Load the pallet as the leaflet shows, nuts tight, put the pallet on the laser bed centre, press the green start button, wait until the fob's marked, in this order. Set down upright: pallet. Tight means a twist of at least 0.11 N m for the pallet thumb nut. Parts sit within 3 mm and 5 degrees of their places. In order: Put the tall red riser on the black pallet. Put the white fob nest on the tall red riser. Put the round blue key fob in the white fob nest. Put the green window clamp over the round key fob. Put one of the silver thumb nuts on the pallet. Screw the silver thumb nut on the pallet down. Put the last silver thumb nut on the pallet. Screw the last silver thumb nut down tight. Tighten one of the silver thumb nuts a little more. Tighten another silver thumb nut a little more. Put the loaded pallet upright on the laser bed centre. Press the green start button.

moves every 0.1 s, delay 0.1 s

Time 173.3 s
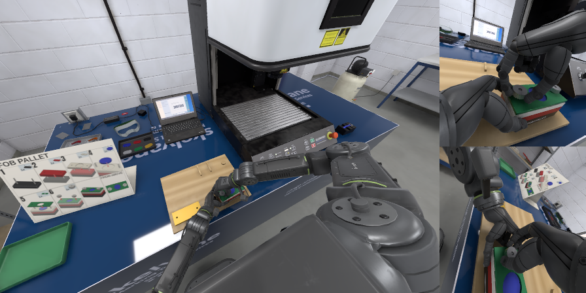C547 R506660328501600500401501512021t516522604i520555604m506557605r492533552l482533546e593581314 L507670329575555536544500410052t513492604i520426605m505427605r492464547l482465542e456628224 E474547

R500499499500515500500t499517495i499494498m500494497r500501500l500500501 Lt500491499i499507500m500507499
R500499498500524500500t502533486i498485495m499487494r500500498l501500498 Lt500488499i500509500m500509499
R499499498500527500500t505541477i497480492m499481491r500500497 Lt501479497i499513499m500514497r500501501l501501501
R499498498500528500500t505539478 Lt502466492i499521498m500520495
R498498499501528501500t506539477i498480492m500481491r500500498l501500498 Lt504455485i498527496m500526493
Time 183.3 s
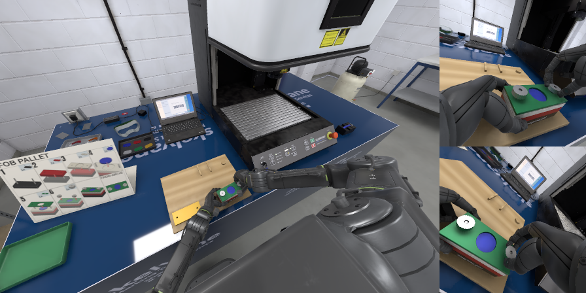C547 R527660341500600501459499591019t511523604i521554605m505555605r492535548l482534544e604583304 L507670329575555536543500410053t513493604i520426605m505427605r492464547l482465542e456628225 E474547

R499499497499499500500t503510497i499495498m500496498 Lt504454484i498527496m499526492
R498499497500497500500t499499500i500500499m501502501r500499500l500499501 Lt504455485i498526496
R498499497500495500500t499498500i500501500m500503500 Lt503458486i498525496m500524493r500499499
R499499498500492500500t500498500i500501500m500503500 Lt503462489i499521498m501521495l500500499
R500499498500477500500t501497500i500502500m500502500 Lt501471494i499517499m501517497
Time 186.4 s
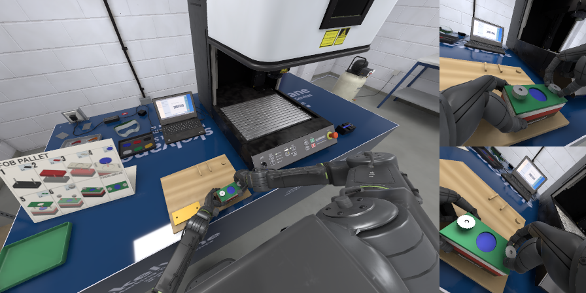C547 R527660340499600500458500591019t511523604i520555605m505555605r491536548l482534543e603581305 L507670329575555536544500410053t513492604i520426605m505427605r491464547l481465543e456628225 E474547

R499499498501492500500t500498500i499502500m500502500
R500499498500476499500t501498500i500503500m500503500 Lt500484499i500510500m500510499r500500501l501500501
R500499497499456499500i500502500m500502500 Lt501472495i499516499m500516497
R500498498500450500500r500500501l500500501 Lt503458487i499524496m500523493
R500498499500456501500 Lt504454483i498527495m499526492
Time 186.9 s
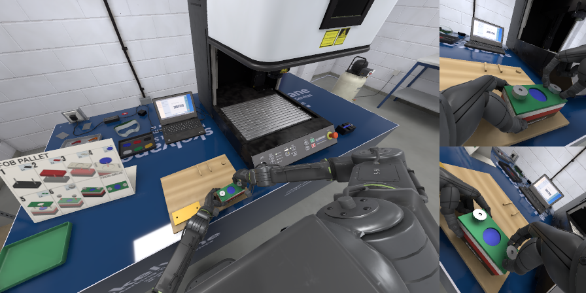C547 R527660340501600499428502570026t512520604i520558605m505559605r491535548l482534543e605577306 L507670329575555536544500410052t513492604i520427605m505427605r491464548l482465543e456628225 E474547

R500498500500464502500m500499500r500500502e492480517 Lt504455484
R499499500500467501500t501501500m501500500r500499503l500499503 Lt503458486i498524497m500524494r500500499
R500498501501477501500t501505500i500496500m500495500r500499506l501498506 Lt502465490i499520498m501520495l500500499
R499498500501490501500 Lt501474495i499515499m501515497
R500499498500506500500t500501500i500499500m500499500 Lt500481497i499511499m500512498
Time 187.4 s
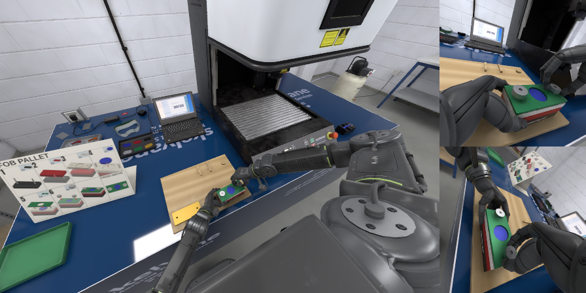C547 R527660340500600500403500526022t513522604i520557605m505557605r491534553l482533548e602569312 L507670329575555536544500410052t513492604i520427605m506427605r491464547l482465543e456628224 E474547

R499499497500518500500t501518494i499493498m500493497r500501500l500501500 Lt500486499i500509500m500510499
R499499498500525500500t504533485i498485494m499486493r500500498l500500498 Lt500489499i500507500m500508499
R499499499500528500500t506539478i498480492m499481490l501500498 Lt500490499i500506500m500507499
R499498499500528500500m499481490r500500498l501500498 Lt500484499i499510500m500510499l500500501
R499498500501528500500t508538479i497481492m499479490r500500498l501500498 Lt501472495i499516499m500516497r500500501
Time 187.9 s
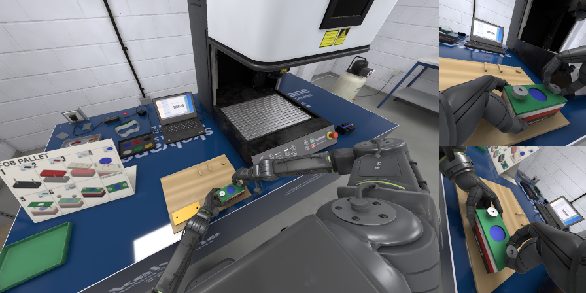C547 R527660340500600499415501553016t510526603i521553604m506556604r492534553l482533548e604572309 L507670329575555536544500410053t513493604i520426605m505427605r491464547l482465543e456628225 E474547

R499498500501528500500t509535481i495483494m498480491r500500498 Lt503458487i498524497m500524494
R499498500501529500500t511530485i495487495m499484493r500500498l500500498 Lt504454484i498527496m499526493
R500498500501529500500t512523491i496492497m500488495r500500498l500500498e496511499 Lm499526492r500500499
R499498500501529500500t513517495i497493498m504494498r500500498 Lt503457485i499526496m499525493l501500499
R499498499500522500500t512512497i497494498m501496498r500500498l500500498 Lt502463490i499521498m500521495
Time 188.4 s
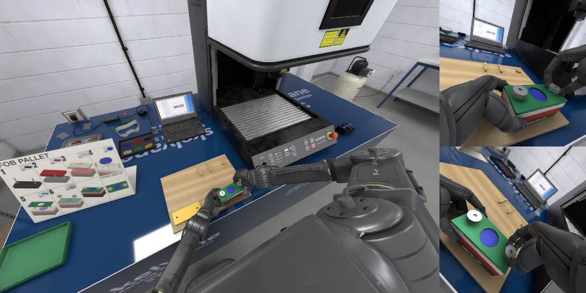C547 R527660341500600500446500584015t507526603i521554605m505554604r492534550l482533545e604578306 L507670329575555536544500410051t513491605i519427605m505427605r491464547l481465543e456628225 E474547

R498498498500513500500t511509498i497495499m500497499r500501498l500501498 Lt501472494i499516499m501517497
Rt510507499i498497499m500499500 Lt500480497i499512500m501513498
Rt509506499i499498499l500501500 Lt500485498i499510500m501510498
Rt507511498i499496499m500497499r500501500l500501500 Lt500489499i500508500m500509499
Rt506515496i499494498m500494498 Li500509500
R499499498500499500500t503507498i499497499m500497499 Lt500480497i499513499m500513497r500500501l500500501
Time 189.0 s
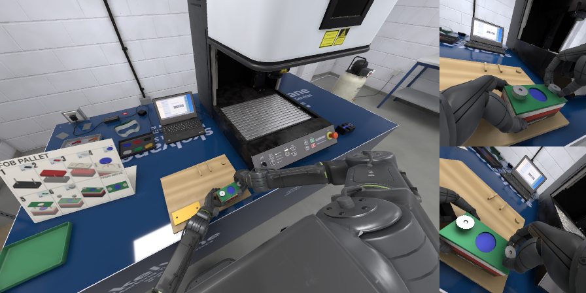C547 R527660341500600500459500591019t512523605i520555605m505555605r492535548l482534544e603581306 L507670329575555536544500410053t513492604i520426606m505427605r491464547l482465543e456628225 E474547

R499499498500497500500t500499500i500501500m500501500r500499500l500499500 Lt502467492i499519498m500519495
R499499498500495500500t500498500 Lt504455485i498526496m500525493
R500499498500493500500t500498500i500502500m500502500 Lt504454484
R500499498500479500500t500498500i500503500m500503500 Lt504456485r500500499
R500500498500459499500t501500500i500501500m500501500 Lt503460488i499522497m499522495l500500499
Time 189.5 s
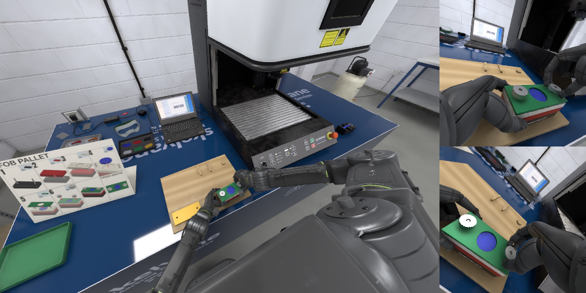C547 R527660340500600500453500588023t511521605i520557605m505557605r492534548l482533544e603580306 L507670329575555536544500410051t513491604i519427605m506428605r491464548l482465543e456628225 E474547

R500499498500451500500t500499500m500501500 Lt502468492i499518498m499518496
R500498499500456501500r500500501l500500501 Lt501477496i499513499m500514498
R500498500500464501500t500499500 Lt500483498i500510500m500511499
R499499499500468501500e489479520 Lt500487499i500508500m500509499
R499499500500473501500t501504500i500497500m500497500r500500507l501499506 Lt500490499i500506500m500508499
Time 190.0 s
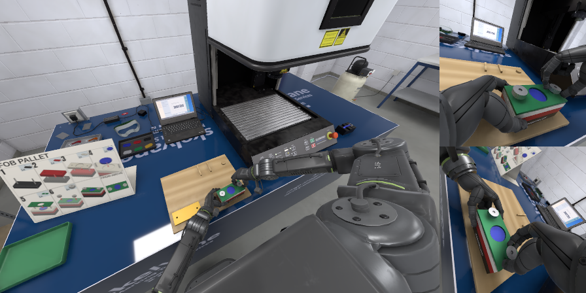C547 R527660340501600499409501542025t511520605i520557605m505558605r492534549l481533544e604572309 L507670329575555536544500410053t513492604i520426605m505427605r491464547l481465543e456628225 E474547

R500498501501485501500t502507499i500498500r500500506 Lt500488499i499508500m500509499
R501498500500499500500t503524492i499490497m500490496r500500503l501500503 Lt501478497i499513500m500513498r500500501l501500501
R500499497500513500500t504537482i498483493m499483492r500500498l500501498 Lt502464491i499520498m500520495
R499499497500522500500t505540477i497479491m499481490l501500498 Lt504454484i498526496m500525493
R499498498500526500500t505539478m499480490r500500498l501500498 Lm500525492
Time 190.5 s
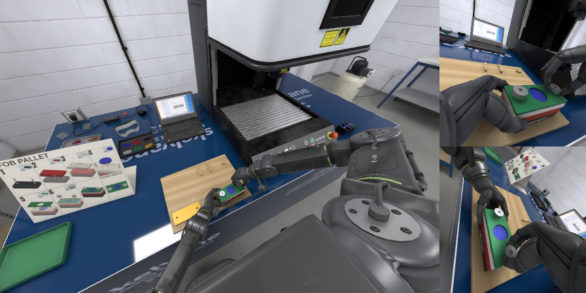C547 R527660340500600499406500534017t513525604i521554604m505555604r492534553l482533548e602568313 L507670329575555536544500410052t513492604i520427606m505428605r492464548l482465543e456628224 E474547

R498498499501528500500r500500498l500500498 Lr500500499
R498498499501529500500t507535481i496482493m498481491r500500498l500500498 Lt503459487i499524496m499523494l500500499
R499498500501529500500t508530486i497487495m499485494r500500498l500500498 Lt502467492i499519498m499519496
R499498500501529500500t509522492i497491497m501490496r500500498l500501498 Lt501476496i500514499m499515497r500499499
R499498500501528500500t510514496i498495498m504495498r500500498 Lt500482497i500511499m500511498
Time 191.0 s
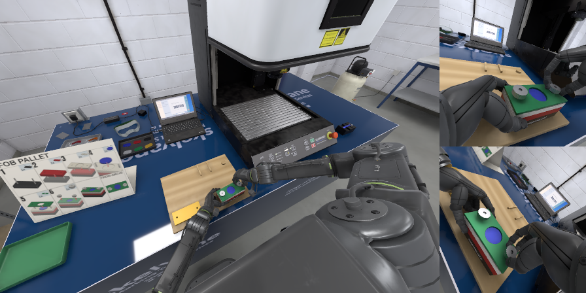C547 R527660340500600499429501570015t507526603i521553604m502554604r492534550l482533545e604574307 L507670329575555537544500410052t513491605i520427606m505427605r492464547l482465543e456628225 E474547

R499498499501528500500t511510498i497496499m501496499r500500498l500501498 Lt500487499i500508500m500509499
R499499498500526500500t511509498i498496499m500497499r500501498e493511502 Lt500490499i500507500m500508499
R498499498500518500500t510507499i498497500m500498500l500501499 Lt500487499i499508500m500509499
R498499497t510509498i498495499m500498499 Lt501478497i499513499m500513497r500501501l500500501
R498499497t512514496i498492497m500496498r499501500 Lt502466492i499519498m500519495
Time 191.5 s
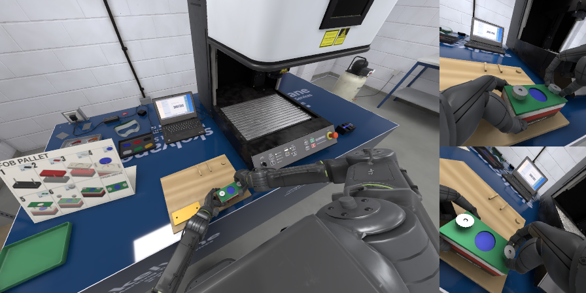C547 R528660341500600500458500591018t508524604i520555605m505554605r492535547l482535543e603579307 L507670329575555536543500410053t513493604i520427605m505427605r492463547l482465543e455628224 E474547

Rt513516495 Lt504455485i499525496m500525493
R498499497500500500500t513518494i499491497m500495498r499501500 Lt504454484
Rt513524491i499488496m499492497 Lt504457486m500523494
Rt514528488i498484495m499490496 Lt503462489i498521498m500521495r500499499l500500499
Rt510521492i498488496m500493497 Lt502470494i499516499m500517497
R496498497500498500500t503505499i499497499m501500500 Lt501480497i499512500m500512498
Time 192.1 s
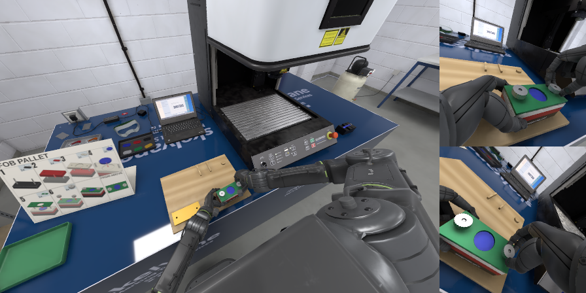C547 R528660341500600500460500592014t508526603i520555605m504551603r491535547l482535543e602579307 L506670329575555536544500410052t513492604i520427605m505427605r492464547l481465543e455628224 E474547

R496498497500495500500t500498500i500501500m501503501 Lt500486499i499509500m500509499
R497499497500493500500t500498500m500503500 Lt500490499i499507500m500508499
R497499497500487500500t501498500i500502500m500503500
R499499497499469499500t502498500i500503500m500503500 Lt501482498i500511499m500511498r500501501l501500501
R500499497499453499500t502500500i500501500m500501500 Lt502470494i499517499m500517497
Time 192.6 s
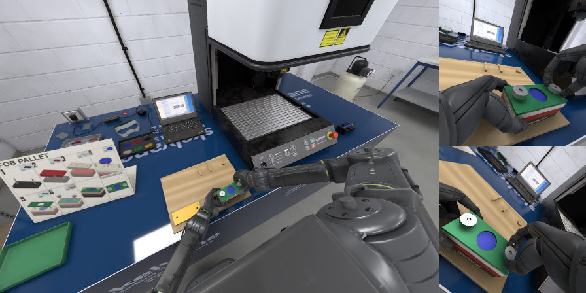C547 R527660340500600500449500586022t506522604i520557605m505555604r491535547l482535543e603578307 L507670329576555536543500410053t513493604i520427605m505427605r492464547l481465542e456628224 E474547

R500498498500452500500t502501500i500498500 Lt504456485i499525496m499524493
R500498499500460502500 Lt504454484i498526496m499525493
R499498499500467502500m500498500 Lt504455485i498525496
R499499499500470501500 Lt503460488i498523497m500522494r499499499
R499499500500478500500t504501501m500501501r500498508l501498507e487482519 Lt502468492i499518498m501518496l500500499
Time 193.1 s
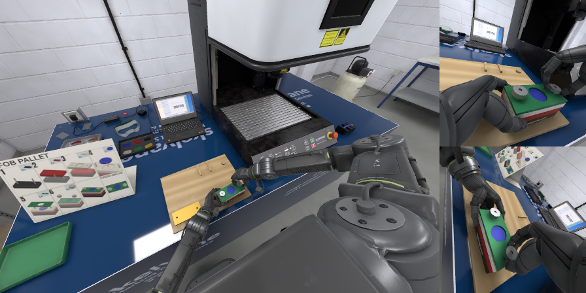C547 R527660340500600500408500538022t509522604i520556605m505557605r491536547l482535543e603570310 L507670329575555536543500410051t513492604i520427605m504428605r492464548l482465543e456628225 E474547

R500498500501491500500t505514497i499494499m500495499r500498507 Lt501477496i500513499m501514497
R500499499500505500500t506530489i498487496m500488495r500499504l500499503 Lt500484498i500510500m501510498r500500499
R499499497500517500500t506541477i498479491m499481490r500501498l500500498 Lt500487499i500507500m501508499
R499499497500524500500t506539478m499483491r500500498l501500498 Lt500490499i499506500m500507499
R499499498500528500500t508538480i496479492m500483492r500500498l501501498 Lt500488499i499508500m500508499r500500501
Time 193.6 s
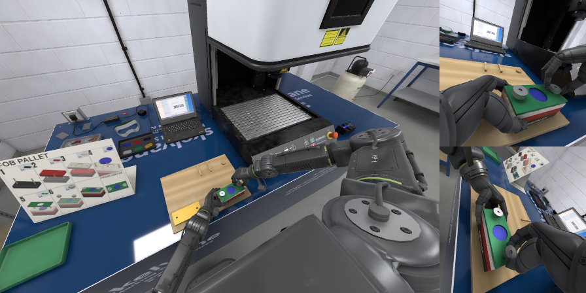C547 R527660340500600500407500537015t509526603i522554605m503553603r491534552l482533547e602568312 L507670329575555536544500410053t513493604i520427605m505427605r491464547l482465542e455628224 E474547

R498498498501529500500t510534483i494482493m502486494r500500498l500501498 Lt501479497i499512499m500512498l500500501
R498498498501529500500t511529487i495485495m501488496 Lt502465492i499519498m500519496
R499498499501529500500t512524491i499488496m499491497r500501498l500500498 Lt504454484i498525496m500525493
R499498499501529501500t513517495i497492497m499494498r500501498 Lt504455485
R500499499501529500500t513512497i497494498m500495498r500501498l500501498 Lt503458486i499524496m500523493
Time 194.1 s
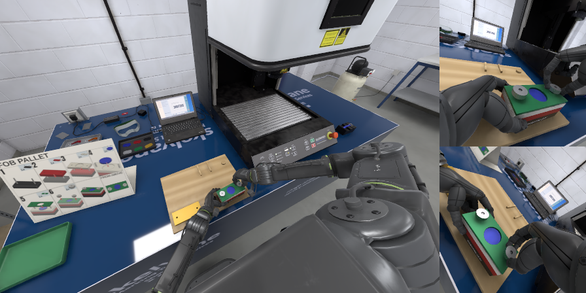C547 R527660340500600499431501572016t505525603i521553605m505555605r491535549l482534544e604574307 L507670329575555536543500410052t513492604i519427605m505428605r491464548l481465543e456628225 E474547

R500499500501529500500t513509499i497496499m500496499r500501498 Lt502463490i499520498m500520495r500500499
R499499499500523500500t510506499i498496499m500498499e493510502 Lt501471494i499516499m500516497l500500499
R498499498500514500500i499496499m500499500r500501500 Lt501479497i499512500m500512498
Rl500500501 Lt500484499i499509500m500510499
Rt510511497i499494498m500498499 Lt500489499i500507500m500508499
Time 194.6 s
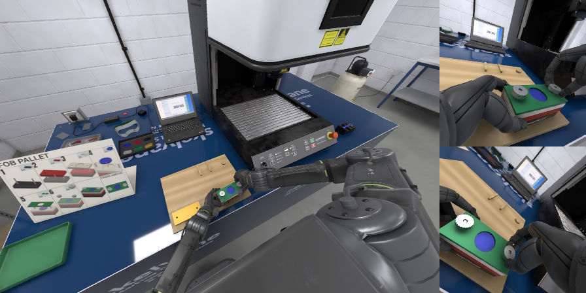C547 R527660341500600500459500591019t508523604i520555605m505554605r492536547l482535543e602579307 L507670329575555536544500410053t513492604i520427605m505427605r491464547l481465542e455628225 E474547

R499499498t509517495i499491497m500495498 Lt500489499
R499499498t507522493i498489496m500493497 Lt501482498i500511500m500511498r500500501l501500501
R499499498500499500500t503511498i499495499m500497499 Lt502469493i499518498m500518496
R499499498500497500500t499500500i500501500m500501500 Lt504455485i498526496m500525493
R499499498500495500500t500498500i500501500m500502500 Lt504454483m500525492
R499499498500493500500t500498500i500502500m500502500 Lt504455484
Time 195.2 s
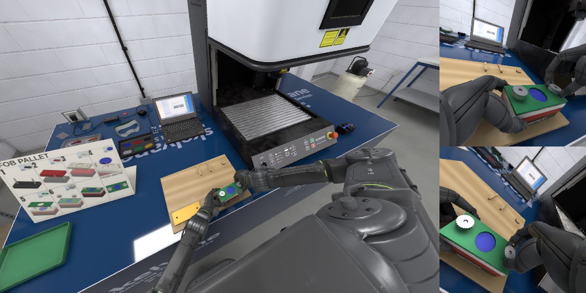C547 R527660340500600500458500591020t510522605i520555605m505554605r492536548l481535544e602579307 L507670329575555536544500410052t513492604i520427605m505428605r491464548l482465543e455628225 E474547

R499499498500481500500t501498500i500502500m500503500 Lt503459487i499523497m499522494r500500499
R500499498500461499500t501497500i500503500m500503500 Lt502466491i499518498m500519495l500500499
R500499498500451500500t500499500i500501500m500501500 Lt501475495i499514499m500514497
R500498499500455501500r500500501 Lt501482498i499510500m501511498
R500498500500464501500t500501500 Lt501486499i500508500m500509499
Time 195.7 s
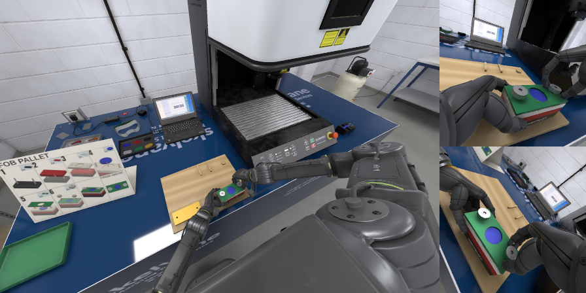C547 R527660340501600499421501562026t511519605i520558605m505558605r492536548l481535544e604574308 L507670329575555536544500410052t513492604i520427605m505428605r491464547l481465542e456628225 E474547

R499498500501470501500 Lt500490499i500506500m500507499
R499499499501472501500t502503500i500499500m500500501r500498507l501498506e486479521 Lt500488499i500507500m500508499
R500499500t502503500 Lt501479498i499512500m500512498r500500501l501500501
R501498501500495500500t502516496i499493498m500494498r500499504l501499504 Lt502466493i499518498m500518496
R500499498500509500500t503530488i498486495m499486494r500500499l500500499 Lt504454484i498526496m500525493
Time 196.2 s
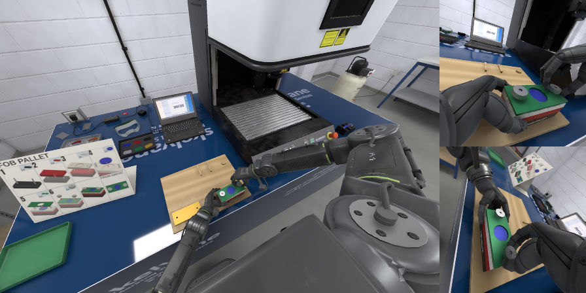C547 R527660340500600500403500526023t513521605i520557605m505558605r492534555l482533549e601566314 L507670329575555536544500410053t513493604i520427606m505428605r492464547l482465543e456628224 E474547

R499499497500519500500t505541477i498479492m499481490 Lt504453483m500525492
R499499497500525500500m499483492r500500498 Lt504454484r500500499
R499498499500528500500t506539478i497479492m500482492r500500498l501501498 Lt504457486i498524496m499523493
R498498499501529500500t507537479i495481492m500483492r500500498 Lt503463490i499520498m499520495l500500499
R498498499501529500500t508533483i494484494m500485493r500500498l501501498 Lt502472494i499515499m500516497
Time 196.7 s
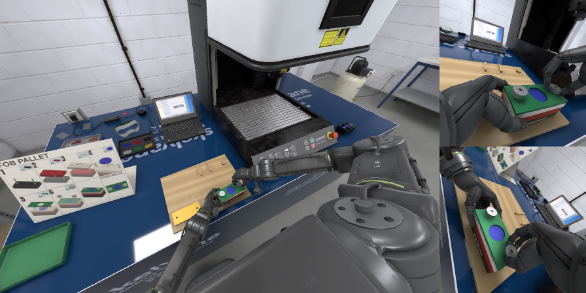C547 R527660340500600499416501554015t510526604i523553604m506555604r492534552l482534546e603571309 L507670329575555536544500410051t513492605i520427606m505428605r492464547l482465543e455628224 E474547

R498498499501529500500t509527488i495488496m498488495r500500498l500500498 Lt501480497i499511499m501512498
R499498500501529500500t510519493i496492497m499492497r500500498 Lt500486499i499508500m501509499
R500498500501529500500t513513496i498495498m499494498r500500498l500500498e495511500 Lt500489499i500507500m500508499
R500498500501528500500t512509498i498497499m500496499r500501498 Li500508500
R500499500501521500500t511508498i498498499m500497499l500501499 Lt501481498i500512500m500512498l500500501
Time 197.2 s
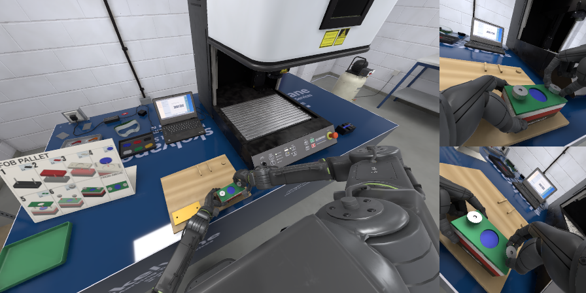C547 R527660340500600500447500585018t508524604i521554605m505555605r492534549l482534544e604577307 L507670329575555536543500410053t513493604i520426605m505427605r492464547l482465542e456628225 E474547

Rt510513497i498494499m500496499 Lt502468493i499518498m500518496r500500501
Rt511520494i498490498m500494498r499501499 Lt504454484i498526496m500525493
Rt512529488i498485495m499489496 Lt504454483m500525492
Rt513530486i498485494m499489495 Lt504455484r500500499
Rt511524490i498487495m500492496 Lt503459487i499522497m500522494
R498499498500499500500t505510498i498495499m500497499 Lt502467492i499518498m500518496l500500499
R497499498500497500500t500499500i499501500m501501500 Lt501476496i499513499m500514497r500499499
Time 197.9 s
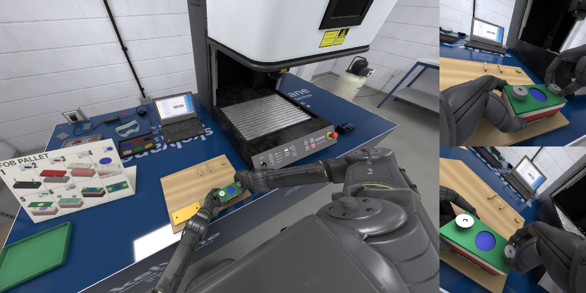C547 R527660341500600500459500591016t509525604i521554605m505553604r491536547l482535543e602579307 L507670329575555536544500410051t513491604i520427605m505428605r492464547l482465543e455628225 E474547

R498499498500494500500t500498500i499502500m500502500 Lt501483498i499510500m500511498
R498499498500491500500t501498500i500502500m500502500 Lt500488499i499508500m500508499
R499499498500475500500t502498500i500503500m500503500 Lt500490499i500506500m500507499
R499499498499456499500t502499500i500502500m500502500 Lt501486499i500509500m500509499r500500501l501500501
R500498498500451500500 Lt502475496i499514499m500514497r500501501
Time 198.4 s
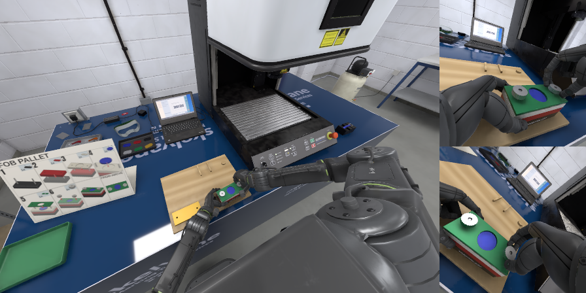C547 R527660340500600500447500585023t508521604i520557605m505556604r491536547l482535543e603577307 L507670329575555536543500410053t513493604i520427606m505427605r492463546l481465542e456628225 E474547

R500498499500459501500 Lt503461489i499521497m500521494
R500498500500467501500m500499500r500500501 Lt504454484i498526496m500525493
R500499499500471501500
R500499499500474501500t503503500i500498500m500499501r501498508l500498507e485478522 Lt504458486i498523496m500523493
R500499500t503504500i500496500m500497501 Lt503463490i499520498m500520495
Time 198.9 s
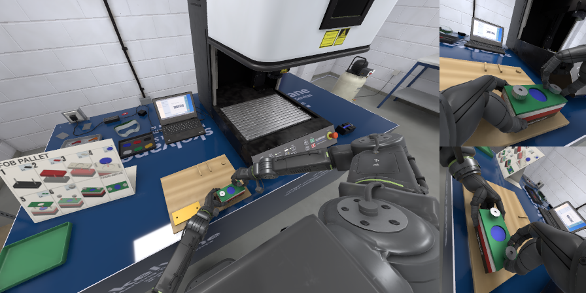C547 R527660340501600499407501538024t509521604i520558605m505557604r491536548l482535543e602569311 L507670329575555536543500410051t513492604i520427605m505428605r492464547l482465543e456628225 E474547

R500498501501498500500t503500500r500499506 Lt502472494i499515499m500516497r499499499l500500499
R499499498500512500500t502508499m500497499 Lt501480497i499511499m500512498
R499499497500521500500t503525491i499490496m500491495r500501498l501500499 Lt500485499i499509500m500509499
R500499498500526500500t505539481i498483493m499484491r500500497l501500498 Lt500488499i499507500m500508499
R500499499501528500500t507540478i497482492m499482490 Lt500490499i500506500m500507499
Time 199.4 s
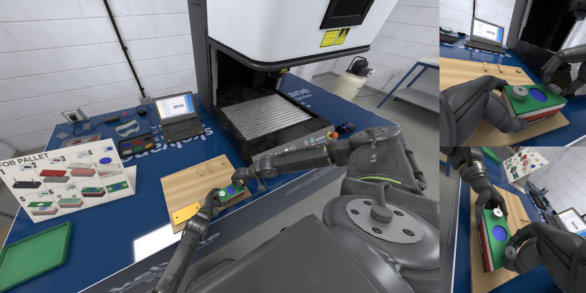C547 R527660340500600499407500537019t511523604i520555605m505555605r492534555l482533550e602568312 L507670329575555536544500410053t513493604i520427605m505428605r491463547l482465542e456628224 E474547

R499498499501529500500t509539478i497481492m499480490r500500498l501500498 Lt501484499i500509500m500509499r500501501l500500501
R498498499501529500500t511536480m501482492r500500498l501500498 Lt502473495i499515499m500515497
R498498500501529500500t512533484i497483494m500484493r500500498 Lt503459488i498523497m500522494
R498498498501529500500t512528488i496487496m496487495r500500498l500500498 Lt504454484i498526496m500525493
R499498498501529500500t513521493i496492498m496490497r500500498l500500498
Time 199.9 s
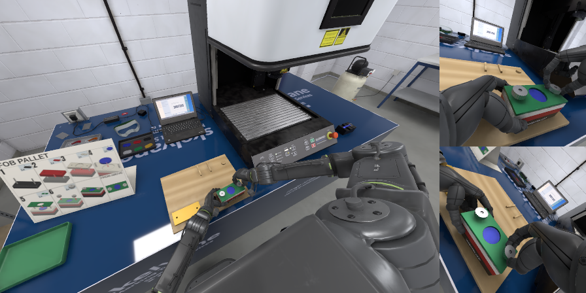C547 R527660340500600500431500572014t505526603i522552604m509554604r492534551l483533546e604575307 L507670329575555536543500410052t513492604i519427605m505428605r491464548l481465543e455628224 E474547

R499498499500527500500t516515496i497495499m498493498r500500498e493511502 Lt504458486i499524496m500523493r500499499
R500498499500519500500t515511498i497497499m499495499r500500498l500501498 Lt503464490i499520498m500520495
Rt511508499i498497499m500498499r500501498 Lt501473495i499515499m500516497l500499499
R498499498t508506499i499498499m500500499 Lt501481497i499511499m500512498
Rt507505499i499498499m500501500r499502500l500501500 Lt500485499i499508500m501509499
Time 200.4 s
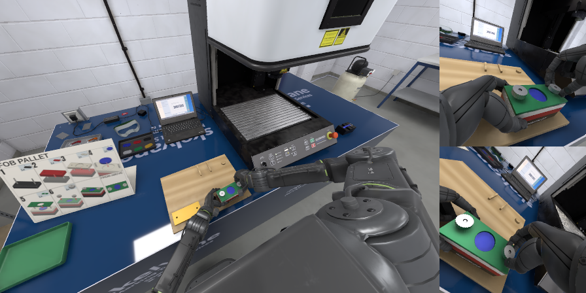C547 R528660341500600500459500591017t509524604i520555605m505553605r492534548l482534544e602579307 L507670329575555536544500410052t513492604i520427605m505428605r491464547l481465543e455628225 E474547

Rr499501501l500501501 Lt500489499i500507500m501508499
Rt506505499m500499500r500500501l500500501 Lm501507499
R498499498500498500500t502502500i500499500m500499500r500499500 Lt501483498i500510500m500510498r500500501l501501501
R498499498500496500500t500499500i500501500m500500499r501499499l500499499 Lt502471495i499516499m500516497r500501501
R499499498500494500500m500502500 Lt504457487i498524497m500523494
R499499498500490500500t501499500i500502500m500503500 Lt504454484i498526496m500525493
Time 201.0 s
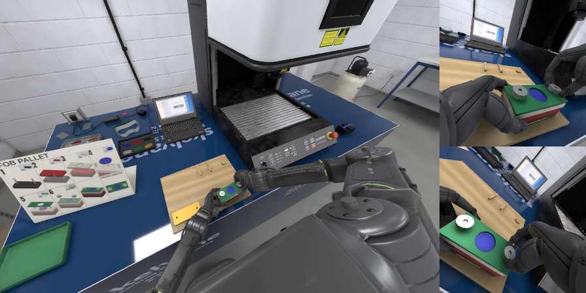C547 R527660340500600500458500591020t508522604i520556605m505554605r492534548l482534544e602579307 L507670329575555536544500410053t513493604i520427605m505428605r491464547l482465543e455628225 E474547

R499499498500477500500t501498500i500503500m500503500 Li498525496
R500499498500462500500t501498500i500503500m500503500 Lt504457486i499523496m499523493r500499499
R500499498500454500500t501498500 Lt503464490i499520498m499520495
R500499499500453500500t502498500r500500502l500500501 Lt502472494i499515499m500516497l500499499
R500498501501466501500t503499500m500501500r499501504l500500503 Lt501481497i499510499m501511498r500500499
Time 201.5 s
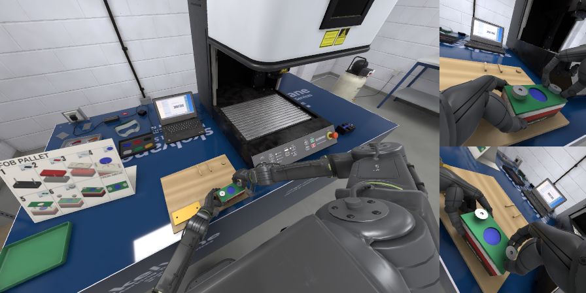C547 R527660340501600499425501566027t509519604i520559605m505558605r492534548l482534543e604574308 L507670329575555536544500410052t513492605i520427605m505428605r491464547l482465543e456628225 E474547

R500498501501482502500r499500504 Lt500487499i499508500m501508499
Lt500490499i500506500m500507499
Rt501501500r500500502l500500501
Rr500500502l500500501 Lt501484499i500509500m500509499r500500501l501501501
Rt501502500r500500504l501499504 Lt502472495i499515499m500515497r500501502
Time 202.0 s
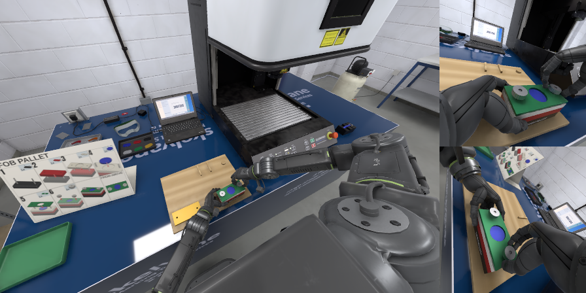C547 R527660340499600500409499541028t512518604i520559605m505559605r492534552l482533546e603570311 L507670329575555536544500410054t513493604i520427605m505427605r491464546l481464542e456628224 E474547

R499499498500500499500t501505500i500496500m501496500 Lt503458488i498523497m500522494
Lt504453484i498526496m500525493r500500501
R499499498500501499500t500504500i500496500 Lt504455484r500499499
R499499498500502500500i500499500m500499500 Lt504458486i499523496m499523493
R499499498500505500500t502521494i499492498m499492497r500500498l500501499 Lt503463490i499520498m499520495l500499499
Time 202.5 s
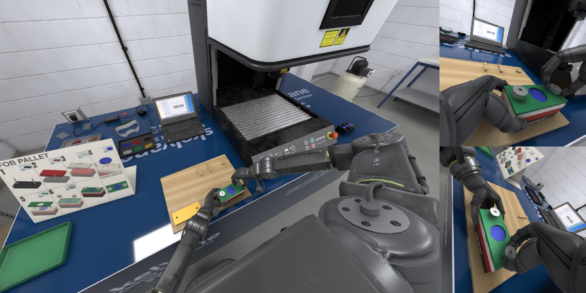C547 R527660340500600500409500541022t512521605i520556605m506556605r492534556l482532550e603570311 L507670329575555536544500410051t513492604i520427605m506428605r492464548l482465543e456628225 E474547

R499499498500510500500t505535483i498484494m499484493l500500498 Lt501472495i499515499m500516497r500500499
R499499498500513500500t507541476i498480491m499481490r500500497 Lt501480497i499511499m501512498
R498499498500515500500t507538478m499482491l501500498 Lt500486499i499508500m501509499
R498498498501512500500t509538479i496480492m499481491r500500498l501500498 Lt500489499i500506500m500507499
Rt509535482i495481493m500484493r500500498 Li500507500
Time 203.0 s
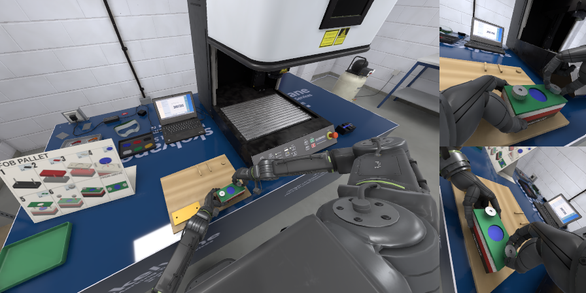C547 R527660340501600499416501554015t510526604i522554604m505553604r492534553l482533548e604572309 L507670329575555536544500410053t513493604i520427605m505428605r492464547l482465542e455628224 E474547

Rt510531485i496484495m502487495r500500498l500500498 Lt501481498i500511500m500511498r500500501l500501501
Rt510526489i499487496m501489496r500500498l500500498 Lt502468493i499517498m500517496
R498499498t509520493i497490497m499492497r500500498 Lt504455485i498525496m500524493
Rt508513496i498493498m500495498r500500498l500500498 Lt504453484i498526496m500525493
R498499498500505500500t508509498i498496499m500498499r500500498l500501498 Lt504456485i498524496m500524493r500500499
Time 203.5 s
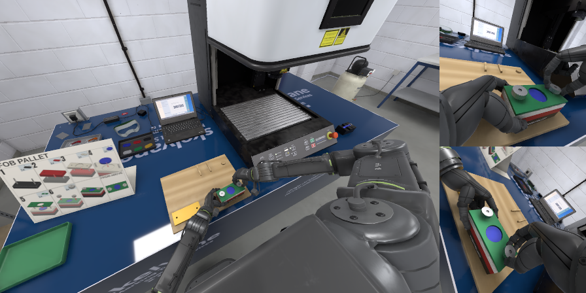C547 R527660340501600500419500559017t510524604i520554605m505553605r492534550l482533545e604573308 L507670329575555536543500410052t513492604i520427605m505428605r492464548l481466543e455628224 E474547

R498499498500511500500t506507498i499497499m501499499r500501498l500501499 Lt503460487i499522497m500522494l500499500
R499499498500514500500t505509498i499496499 Lt502467492i499518498m500518496l500499499
R499499498500515500500t505515496i498493498m500495498l500501500e498504500 Lt501476496i499513499m500514497
R499499499500511500500t505524491i498489496m499490496r500501500 Lt501482498i499510500m500510498
Rt507534484i497483493m499485493 Lt500487499i500507500m500508499
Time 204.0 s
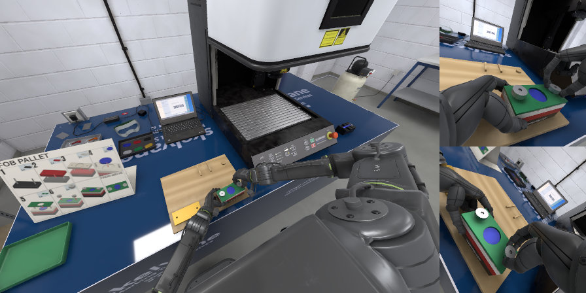C547 R527660340501600500430501571018t512523604i520554605m505554605r492535548l482534543e604574307 L507670329575555536544500410052t513492604i520427605m505428605r492464547l481465542e455628225 E474547

R499499499r499501499 Lt500490499i500506500m501507499
Ri497484494 Lt500487499i500508500m501509499
Rt508532485i498485495m500486494l500501499 Lt501478497i499513499m500513498r500500501l501501501
R499498499500501500500t508529488i498487496m500488495 Lt503464492i499520498m500519496
R499498499500514500500t508526490i498488496m500489496 Lt504453484i498526496m499525493
R499498499500530500500t508523492i498490497m500491497 Lt504454484
R499499499501542500500t507519494i498492497m500493497 Lt504457486i498524497m500523494r500500499l500499500
